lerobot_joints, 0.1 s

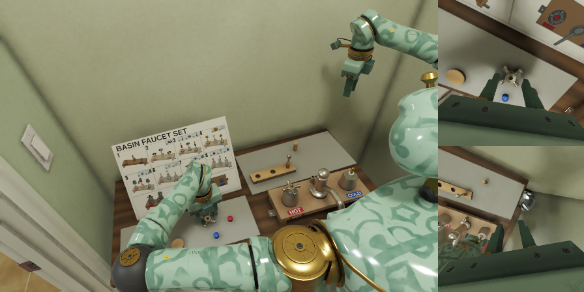R joints 124 26 -94 71 -119 130 -37, 565 -173 1140, 0 -1 -100, 59 -81 1, 32. L joints 97 83 -98 121 -126 97 23, 389 391 894, 0 0 -100, 23 -97 0, 48. Torso joints 280. Base. Camera -97 381 1675, 71 -9 -70, -23 -97 -10
{"right_j1.pos": 123.5, "right_j2.pos": 26.0, "right_j3.pos": -94.0, "right_j4.pos": 70.7, "right_j5.pos": -119.2, "right_j6.pos": 129.7, "right_j7.pos": -37.0, "right_grip.pos": 29, "left_j1.pos": 97.1, "left_j2.pos": 82.6, "left_j3.pos": -98.3, "left_j4.pos": 121.2, "left_j5.pos": -125.7, "left_j6.pos": 97.0, "left_j7.pos": 22.7, "left_grip.pos": 44, "t1.pos": 280.3, "forward.pos": 0.0, "left.pos": 0.0, "turn_left.pos": 0.0}

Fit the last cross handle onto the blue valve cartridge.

{"right_j1.pos": 123.5, "right_j2.pos": 26.0, "right_j3.pos": -94.0, "right_j4.pos": 70.8, "right_j5.pos": -119.2, "right_j6.pos": 129.8, "right_j7.pos": -37.0, "right_grip.pos": 29, "left_j1.pos": 95.1, "left_j2.pos": 82.2, "left_j3.pos": -99.0, "left_j4.pos": 120.5, "left_j5.pos": -126.0, "left_j6.pos": 94.1, "left_j7.pos": 23.9, "left_grip.pos": 44, "t1.pos": 280.3, "forward.pos": 0.0, "left.pos": 0.0, "turn_left.pos": 0.0}
